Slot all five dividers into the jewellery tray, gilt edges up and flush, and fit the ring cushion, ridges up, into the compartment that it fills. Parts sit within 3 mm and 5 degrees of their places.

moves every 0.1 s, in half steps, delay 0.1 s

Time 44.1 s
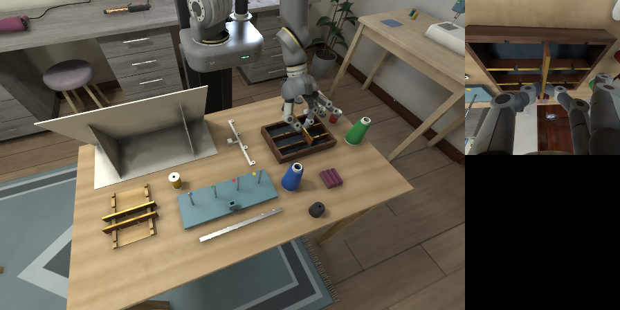C555 R561635378524587457593492535000t500488675i530606671m500511678r470625657e516483425

R500514498498500500500
R500516496496498500500
R500518496496496500500
R498518496496498500500
R498518498
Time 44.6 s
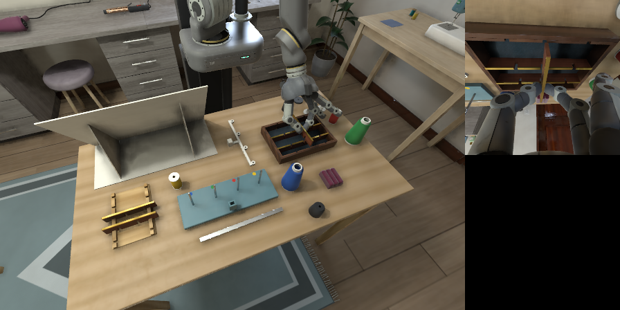C555 R561635377525586455593492537000t500488675i530606671m500511678r470626656e517484423

R500518500
R502518500498498500500
R500516500496500498500
R500514502496502498500
R500514502
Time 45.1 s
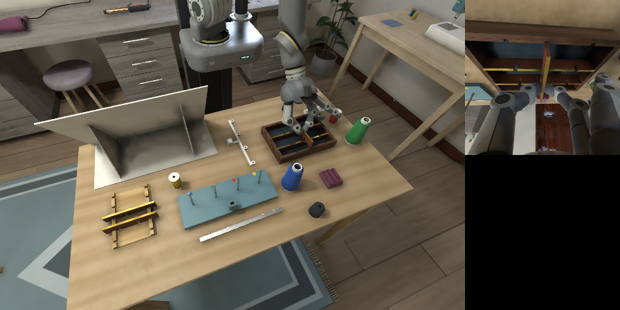C555 R561636377526585453593492537000t500488675i530606671m500511678r470626656e519485422

R498516500500498500500
R496514500500496500500
R498514500
R500514502500502500500
R502516502
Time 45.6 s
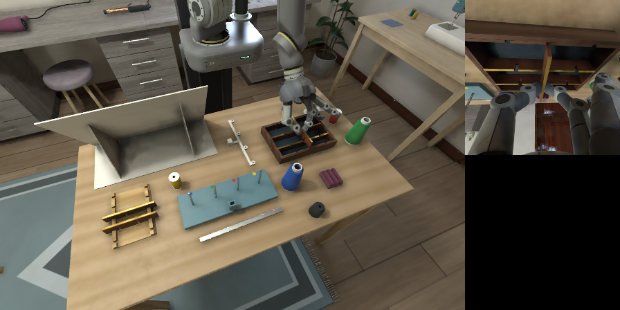C555 R561637377526584453592492538000t500488675i530606671m500511678r470626656e519485421

R500516504502500502500
R500516502504498502500
R500516500506498501500
R498516498504502500500
R498516498502504500500
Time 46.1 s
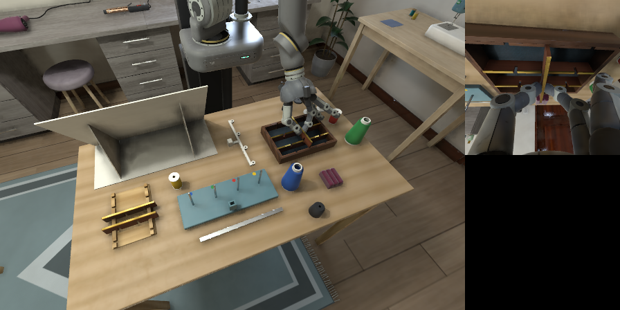C555 R561638377525586456592492538000t500488675i530606671m500511678r470626656e519485421

R500516498502502502500
R500518498504500502500
R500516498
hold
hold
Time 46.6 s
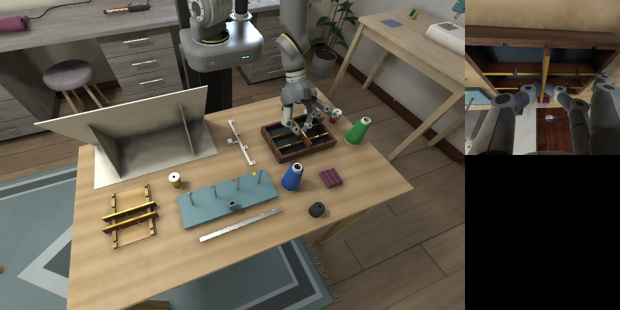C555 R561639377524587457593492537000t500488675i530606671m500511678r470626656e519485421

R500520500
R500528500
R500532500
R500534502500498500500r500502498
R500536500i500505497
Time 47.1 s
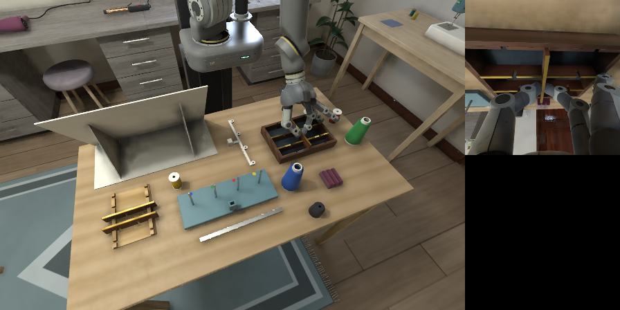C555 R561641377525587457593491536000t500488675i530608670m500511678r470626656e520487417

R500536500
R500532502i500504497
Ri500504497
R498520500i500504497
Ri500504496
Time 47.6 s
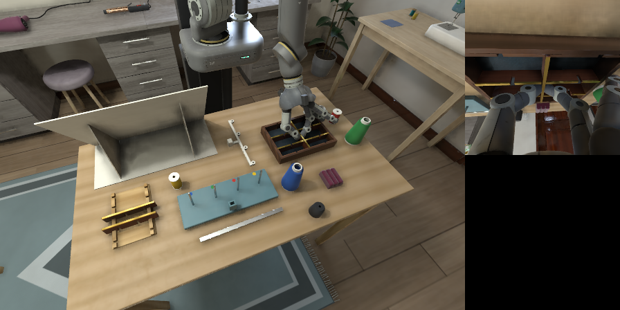C555 R561644377526587458592490537000t500488675i530620661m500511678r470627655e522489414

hold
Re513502513
Re518500520
Re520500524
Re520502524
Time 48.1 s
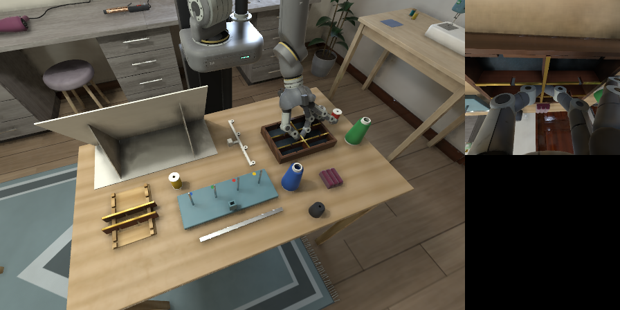C555 R561644377525587458593491537000t500488675i530622660m500511678r470627655e524489417

Re520502524
Rt500506498m500490496e520502524
Rt500502499i500501499m500496498r500501500
R500514500t500499500i500501500m500501500r500501500e513502517
Rt500498500m500502500e513500515
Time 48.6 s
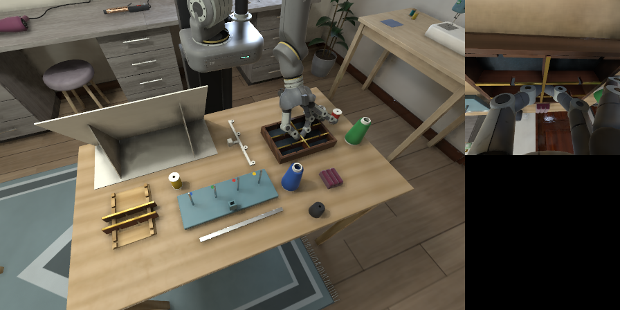C555 R561644377525587458593491537001t500487675i530622660m500512678r470625656e527489421

Rt500497500m500503500r500502498
Rt500496500m500504500
Ri500499501m500503500
Ri500499501
R498512500i500498502
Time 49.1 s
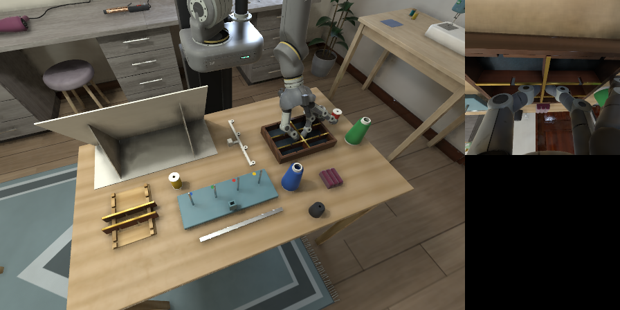C555 R561644377524587457593492537009t500483676i530623658m500516678r470627655e528489422

R498504500
R500494500i500497503
R500478500
R500466500500498502500t500499500i500502499r500499501
R496464498500494504500i500503497
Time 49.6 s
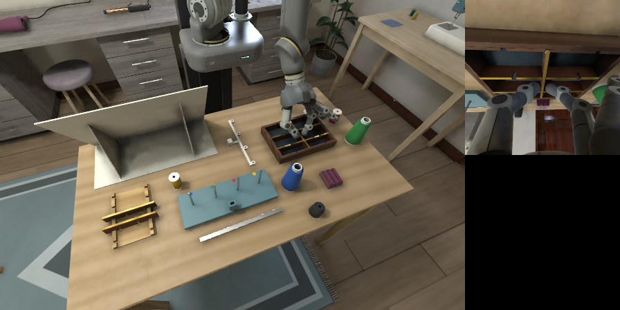C555 R561637377524587457592493538010t500483676i530621661m500516678r470627655e522484428

R494470495502494504500t500498500
R495474491502496504500i500503497r500499501
R495474491499494506500i500505496m500501500r500499501
R494474495499494506500
R489474489502494504500i500504496
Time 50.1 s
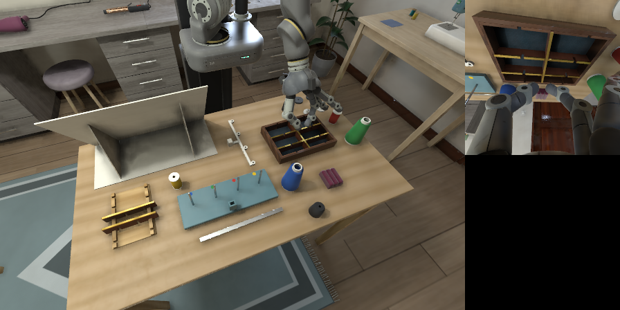C555 R559626376523588459590496543012t500481676i530623659m500517678r470625656e514478440

R480476478502492504500i500501499
R474476472501490506500
R472476471501490508500
R463484465499490510500
R443498447501486512500e489498485
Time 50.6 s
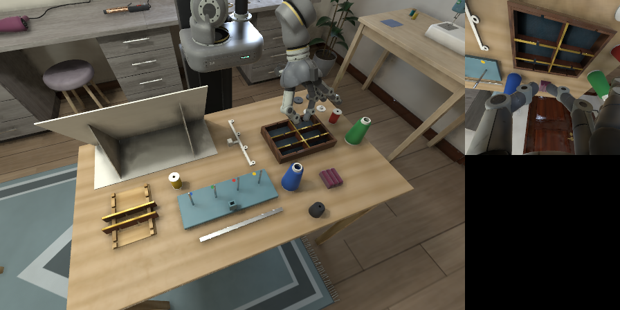C555 R553616370522590463586500551013t500481676i530625657m500517678r470625657e509476448

R426506431503480512500e497502468
R414510426503476512500e515508465
R410514430503474514500e529514464
R410514434503474516500e526514456
R408514433505474514500e517514447
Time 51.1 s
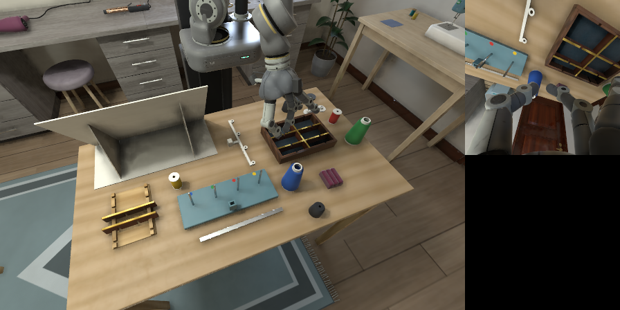C555 R531614352518594470572508569013t500481676i530625657m500517678r470625657e512478437

R403512435505472514500e514518439
R401512437505470514500
R403512437507470515500
R401514437507470515500
R401514439507468513500
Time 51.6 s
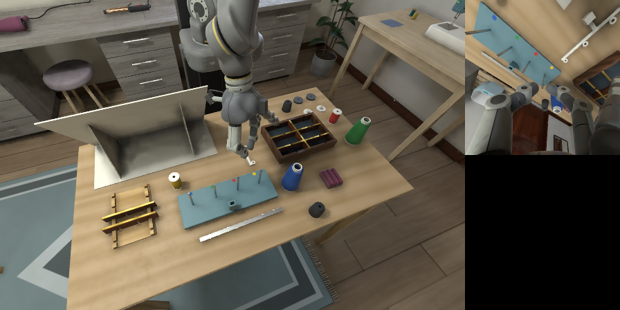C555 R504614334513597480548512587013t500481676i530625657m500517678r470625657e514484418

R401514439507468511500
R401512439505470510500
R401512441505470510500
R401512443507470511500
R397514443507470509500
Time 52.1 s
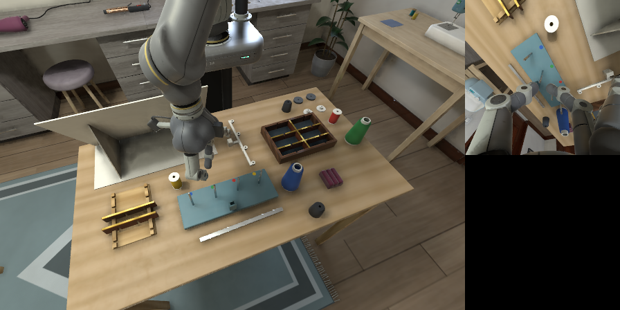C555 R476614318507599490518508598013t500481676i530625657m500517678r470625657e509494396

R397514443507470507500
R397512445507472507500
R396512448507472507500
R394516452507472507500
R393530458508474505500
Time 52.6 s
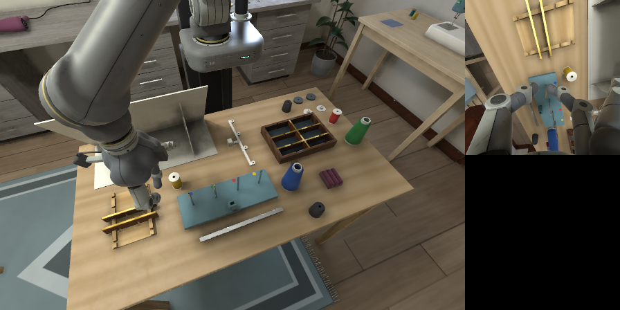C555 R447614303502600501488500599013t500481676i530625657m500517678r470625657e493509377

R399546465506476505500
R422574473506480503500
R451596484504482502500
R477596492502486502500
R492576495502490502500
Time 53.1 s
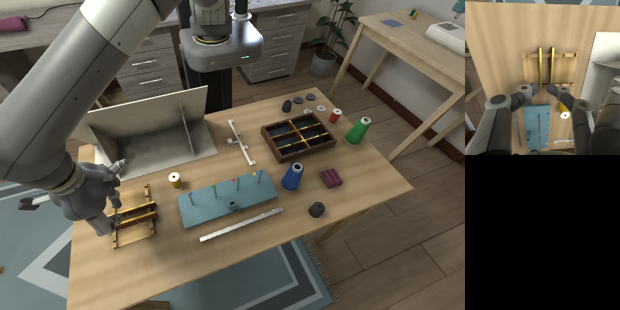C555 R425629296499600508468492594013t500481676i530625657m500517678r470625657e480527365

R500552498
R502534500
R502520500498500502500
hold
hold
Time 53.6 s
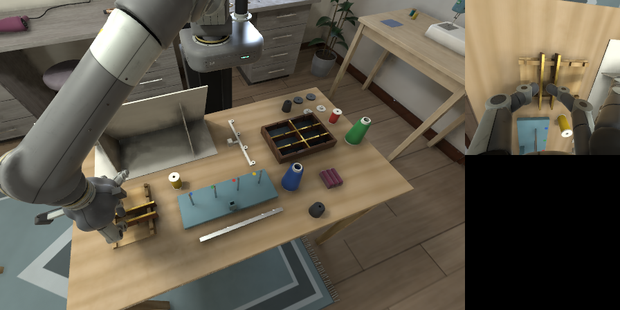C555 R425637296497600509464491593013t500481676i530625657m500517678r470625657e480530363

hold
R500526500t500501500m500497499r500499500
R500538500502500500500t500506498i500496503m500490496r500497503
R500542500502502502500t500502499i500499500m500496499r500499500
R498538498t500507497i500495504m500490496r500496504
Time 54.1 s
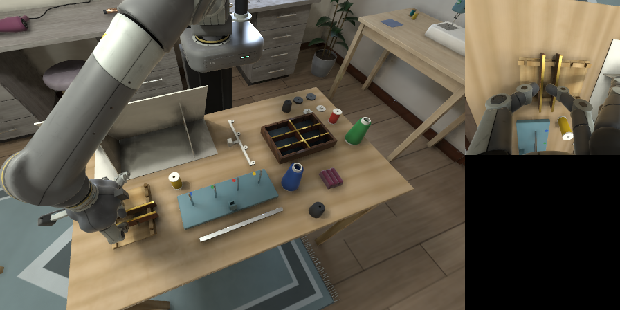C555 R425640296497600509465490593006t500483675i530623659m500512676r470624658e480533362

R500532500t500500501i500502498m500502501r500500499
R500526500t500504499i500498502m500495498r500500499
R500520500502500500500t500505499i500493505m500494498r500496503
R500516500r500494505
Rt500504499i500492506m500495499r500494504
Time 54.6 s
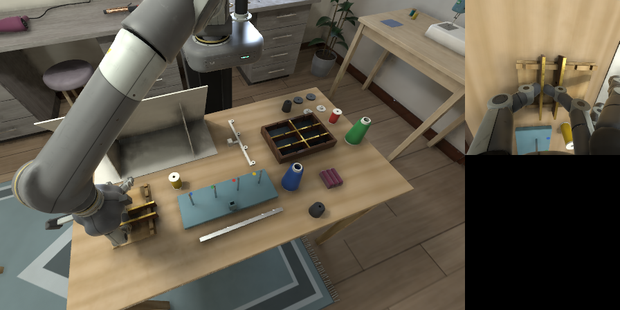C555 R425644296496599510465489593001t500485675i530618662m500510675r470615665e480535361

Rt500502500i500492505m500497500r500496503
Rt500501500i500493505m500499500r500498501
R500512500t500499500i500494504m500501500
R500510500i500497502m500501500r500503497
Ri500502499r500508494
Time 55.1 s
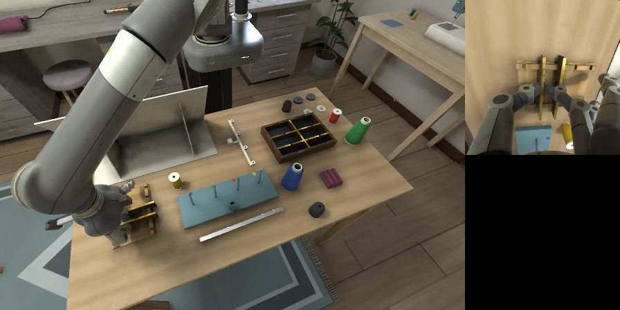C555 R425644296496599510465489593003t500485675i530608669m500511677r470607671e480535361

Ri500506497m500500501r500511492
Ri500508495m500501501r500511492
Ri500506496r500509493
Rt500501500i500505496m500498499r500507494
Rt500507498i500501499m500489496r500503498
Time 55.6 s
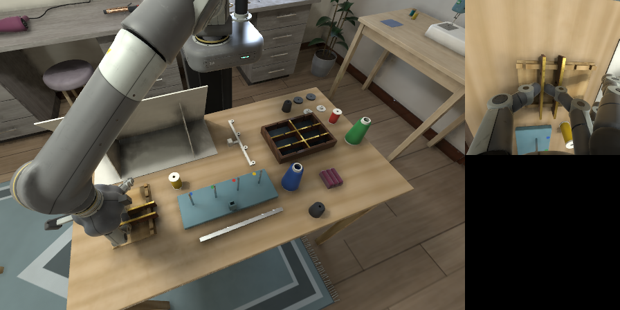C555 R425644296496599510465489593005t500484675i530615665m500512677r470617663e480535361

R500512500t500503501i500509493m500497501r500507494
Rt500500501m500499500
Rt500506497i500502499m500489495r500502498
Rt500513493i500495504m500478488r500495504
Rt500516491i500491507m500475486r500492507
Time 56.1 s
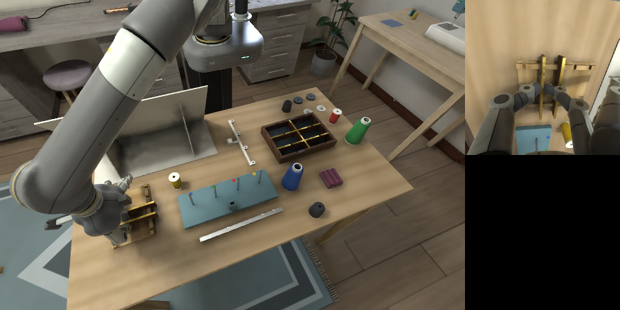C555 R425644296496599510465489593000t500486675i530622659m500510677r470622659e480535361

R500512500t500517492i500492506m500475487r500492506
R500502500t500516493i500492506r500492506
R500490500i500492505r500492506
R500474500i500492505r500492505
R502458500i500492505r500493505
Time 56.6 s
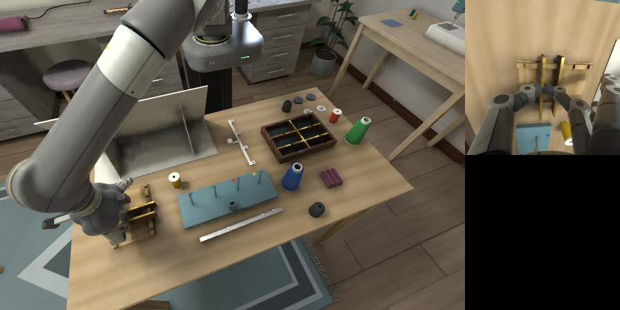C555 R425640296496599510465489593000t500487674i530609669m500509676r470611668e480532362

R506436503500494500500i500492505r500497502
R514416505500486500500i500492504r500497502
R537412513500482498500i500495502r500501499
R566424522500480498500i500497501
R592458530500478498500i500496502e556430551
